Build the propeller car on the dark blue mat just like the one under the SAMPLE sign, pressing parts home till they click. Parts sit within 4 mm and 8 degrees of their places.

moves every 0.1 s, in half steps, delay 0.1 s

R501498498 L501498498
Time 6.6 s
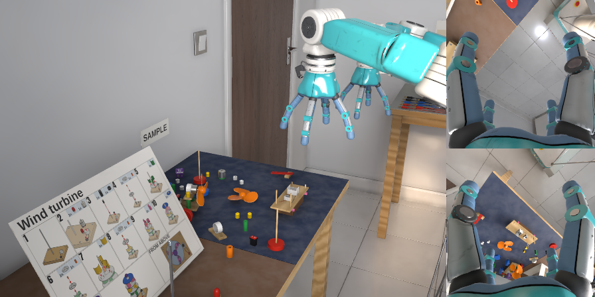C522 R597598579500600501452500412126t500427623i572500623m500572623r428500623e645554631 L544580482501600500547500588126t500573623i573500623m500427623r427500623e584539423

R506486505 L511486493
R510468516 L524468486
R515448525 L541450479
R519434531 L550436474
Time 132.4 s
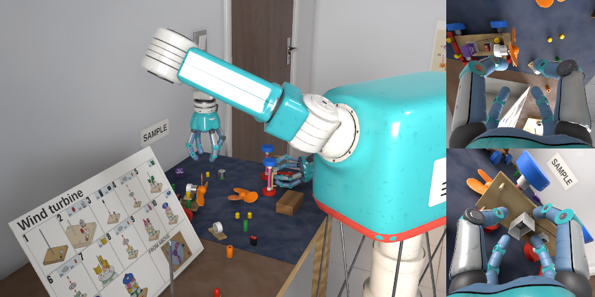C522 R538655591401516503503500600048t500469623i531500623m500531623r469500623e656654560 L482620547500600500587500550049t500531623i531500623m500468623r469500624e468539481

Re524474572
Re518472564
Re512474554
Re507474545
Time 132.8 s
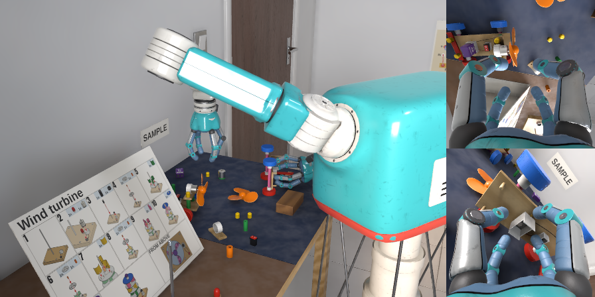C522 R537656591401516503503500600048t500469623i531500623m500531623r469500623e661649575 L482620547500600500587500550049t500531623i531500623m500468623r469500624e468539481

Re505478538
Re503480534
Re503482528
Re501482524
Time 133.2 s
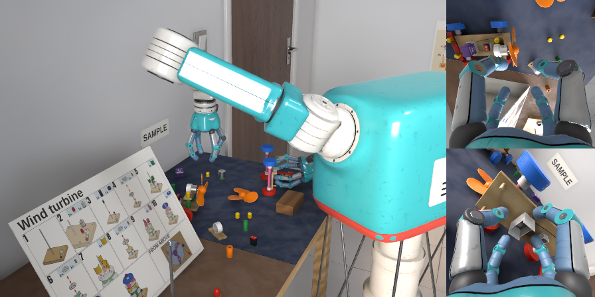C522 R537656591401516503503500600048t500469623i531500623m500531623r469500623e662644583 L482620547500600500587500550049t500531623i531500623m500468623r469500624e468539481

Re501484521
Re499486520
Re499486520
R501498498t500502500i499500500m500498500r501500500e498484519
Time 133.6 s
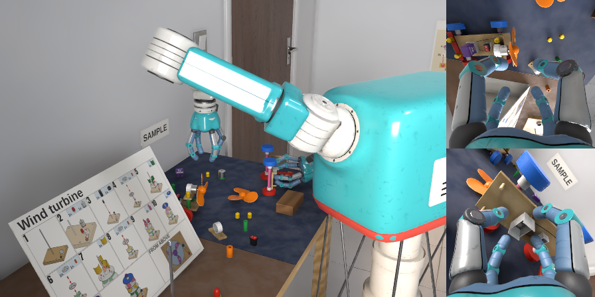C522 R537656591401516503503500600048t500469623i531500623m500531623r469500623e662641588 L482620547500600500587500550049t500531623i531500623m500468623r469500624e468539481

Rt500505500i495500500m500495500r504500500e498490512
Rm500495500
Rt500505500i495500500m500495500r504500500
Rt500505500i495500500m500495500r504500500
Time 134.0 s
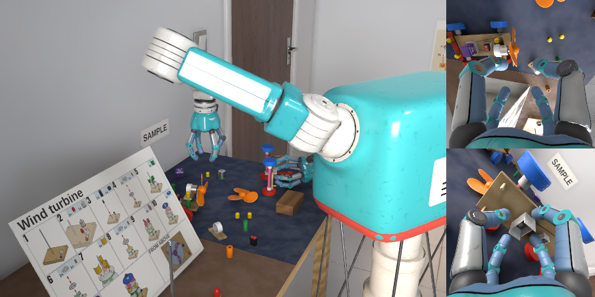C522 R538656591401516503503500600041t500473623i528500623m500527623r472500623e662639590 L482620547500600500587500550049t500531623i531500623m500468623r469500624e468539481

Rt500505500i495500500m500495500r504500500
Rt500505500i495500500m500495500r504500500
Rt500505500i495500500m500495500r504500500
Rt500505500i499500500m500495500r504500500
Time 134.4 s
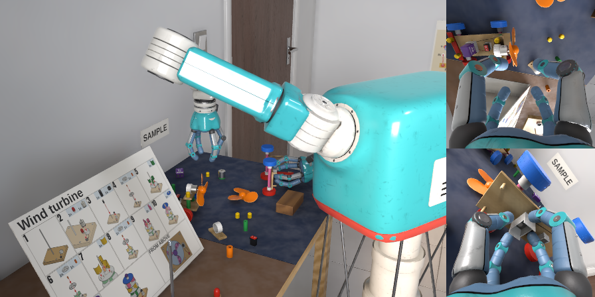C522 R538656591401516503503500600030t500479623i523500623m500522623r476500623e662639590 L482620547500600500587500550049t500531623i531500623m500468623r469500624e468539481

Rt500505500i501500500m500494500r504500500
Rt500505500m500494500r504500500
Rt500505500m500494500r504500500
Rt500500499m500499499r505500500
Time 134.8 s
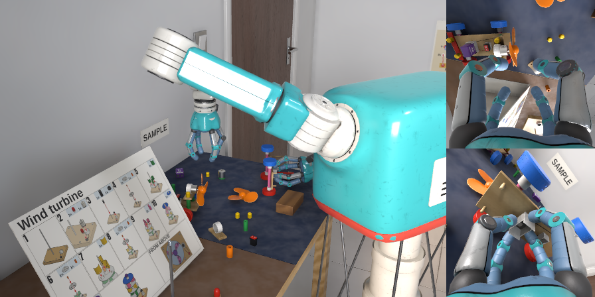C522 R538656591401516503503500600019t500485623i523500624m500517624r480500623e662639590 L482620547500600500587500550049t500531623i531500623m500468623r469500624e468539481

Rt500506497i491500497m500490495r507500497
Rt500514492i479500490m500478487r519500490
Rt500520488i472500484m500471481r526500483
Ri473500485r525500484
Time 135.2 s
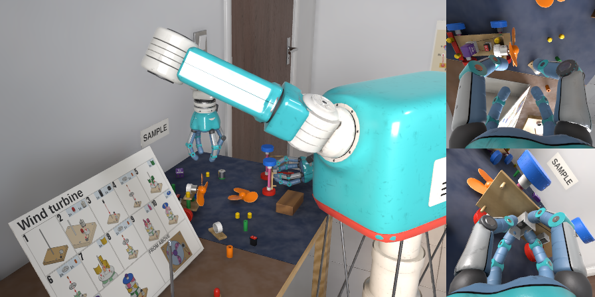C522 R538656591401516503503500600016t500486623i522500623m500515623r483500623e662639590 L482620547500600500587500550049t500531623i531500623m500468623r469500624e468539481

R501478498
R500454497t500518489i474500486m500473482r524500485
R499442492498500490500
R501442483493502476500t500519488i473500485m500472481r525500484
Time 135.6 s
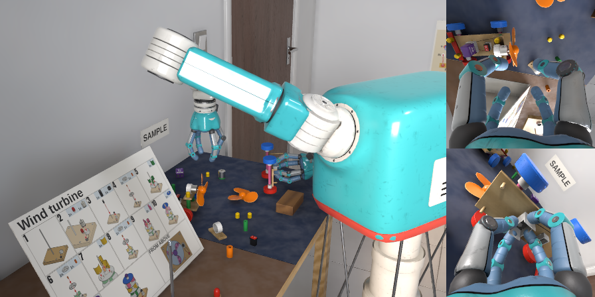C522 R538651591401516503504500600015t500487622i521500623m500515623r483500622e662637592 L482620547500600500587500550049t500531623i531500623m500468623r469500624e468539481

R503450477490502468500t500521487i471500483m500469479r527500482e473424568
R503460474488502464500i470500482m500469478r528500481e463422560
R502466473488504464500e455424549
R502466473488504464500e450426539
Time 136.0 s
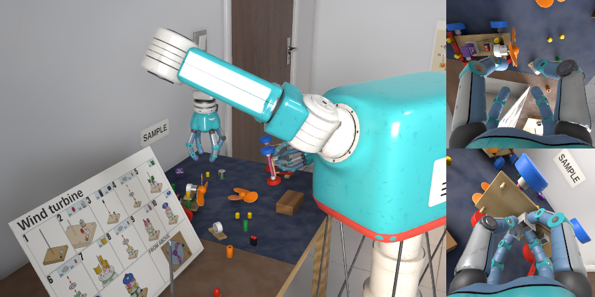C522 R538642587407536503506506600015t500487622i521500623m500515623r483500622e657622606 L482620547500600500587500550049t500531623i531500623m500468623r469500624e468539481

R503468471488502464500
R504470470489502463500
R503476468489504463500
R502482466489506463500
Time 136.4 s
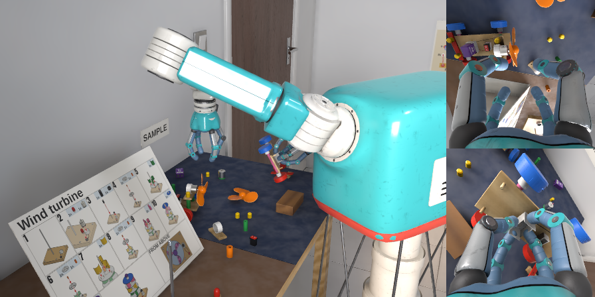C522 R539636581420560501511513599014t500487622i521500622m500515623r483500622e646607612 L482620547500600500587500550049t500531623i531500623m500468623r469500624e468539481

R502488463489506463500
R503492461491506464500
R503496461491506464500
R503496461492508462500e436464484
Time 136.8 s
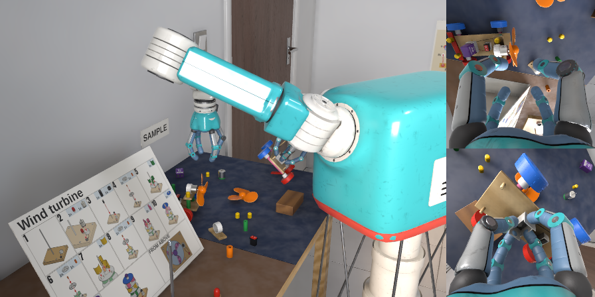C522 R540634574440580499520516597014t500487622i521500622m500515623r483500622e632598612 L482620547500600500587500550049t500531623i531500623m500468623r469500624e468539481

R503500461494508464500e437468479
R502506463494508464500
R501512467494508464500
R500518472496510463500
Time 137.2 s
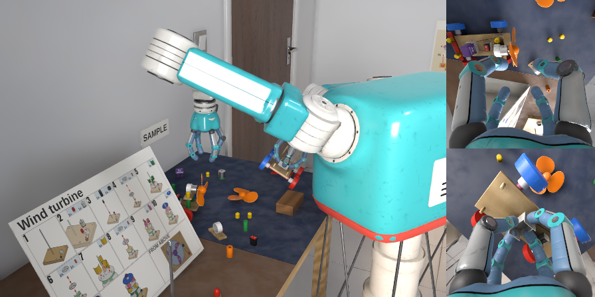C522 R541636566464593497530515594014t500487622i521500622m500515623r483500622e619592608 L482620547500600500587500550049t500531623i531500623m500468623r469500624e468540481

R502524473496510463500
R502524473496510463500
R500524474496508463500
R500524474497508466500e455494458
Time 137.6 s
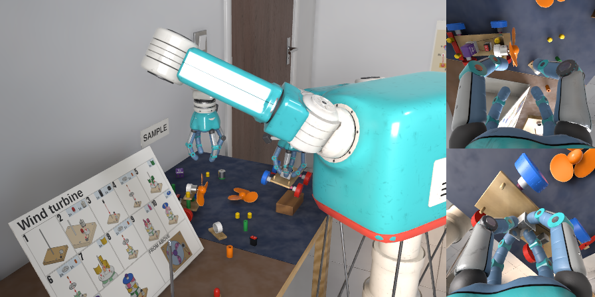C522 R541641560490599495540508591014t500487622i521500622m500515623r483500622e608591600 L482620547500600500587500550049t500531623i531500623m500468623r469500624e468540481

R502520478497508472500e462490464
R503512484498506477500
R500506490497504487500
hold
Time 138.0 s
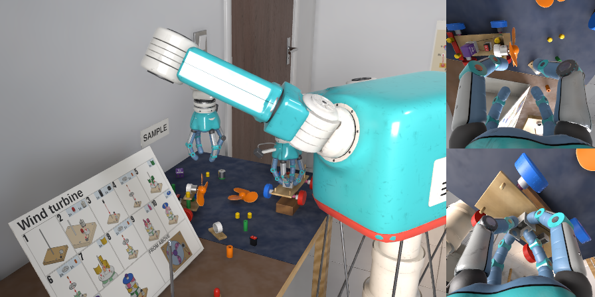C522 R542646555512599493546501589014t500487622i521500622m500515623r483500622e600590592 L482620547500600500587500550049t500531623i531500623m500468623r469500624e468539481

hold
hold
hold
hold
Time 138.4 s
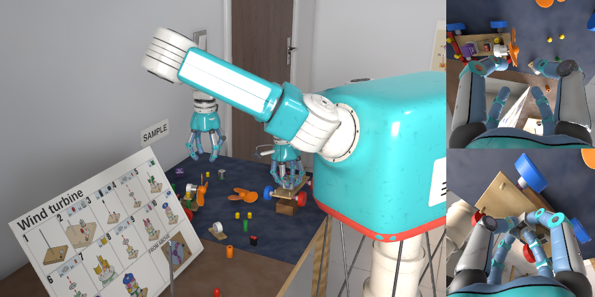C522 R542646555514599492547501588014t500487622i521500622m500515623r483500622e599591591 L482620547500600500587500550049t500531623i531500623m500468623r469500624e468539481

hold
hold
R501498498501500498500
hold
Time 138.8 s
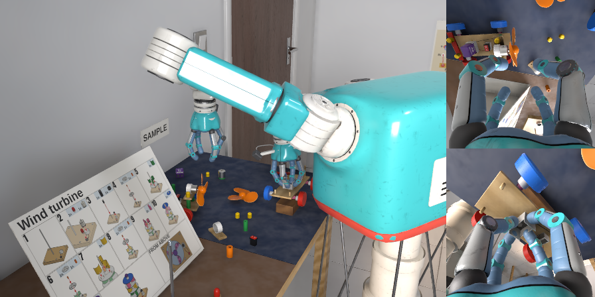C522 R542646555514599492547501588014t500487622i521500622m500515623r483500622e599591591 L482620547500600500587500550049t500531623i531500623m500468623r469500624e468539481

hold
hold
R501500498
R507516495505500504500
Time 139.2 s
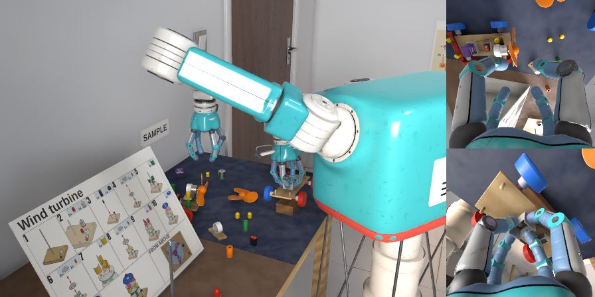C522 R542646555515599492547500588014t500487622i521500622m500515623r483500622e599591591 L482620547500600500587500550049t500531623i531500623m500468623r469500624e468539481

R510532490508500506500
R508530494
R503522497
R501520498
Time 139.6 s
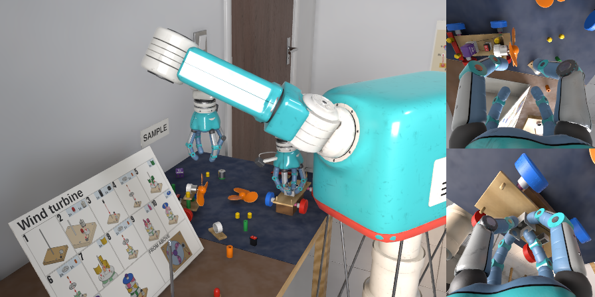C522 R543652554512599496547498588014t500487622i521500622m500515623r483500622e600593591 L482620547500600500587500550049t500531623i531500623m500468623r469500624e468539481

R501520498
R501512498
hold
hold
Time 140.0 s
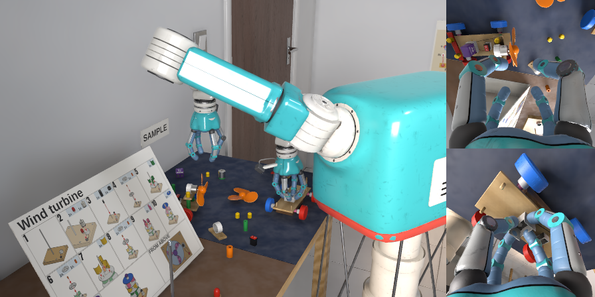C522 R543656554512599495547499588014t500487622i521500622m500515623r483500622e600596590 L482620547500600500587500550049t500531623i531500623m500468623r469500624e468539481

hold
hold
hold
Rt500517490i476500487m500474484r523500486 L490508512t500498500i498500500m500502500r502500500
